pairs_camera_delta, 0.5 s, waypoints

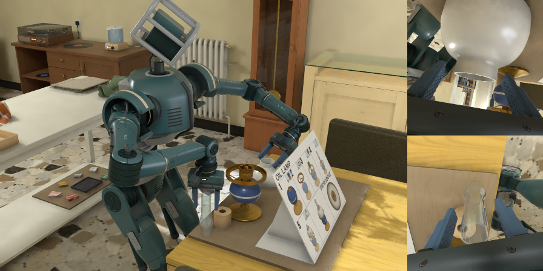R 8 226 1481, 0 92 39, -98 -8 18, 58. L 261 102 1842, -68 72 -13, 51 34 -79, 85. Base. Camera 894, 0 -92 -38

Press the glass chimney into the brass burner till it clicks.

R: position x=+0 y=+4 z=+1 rotation rx=-0.1 ry=+0.5 rz=+0.1 grip=-38 | L: position x=-2 y=+2 z=+0 grip=-40
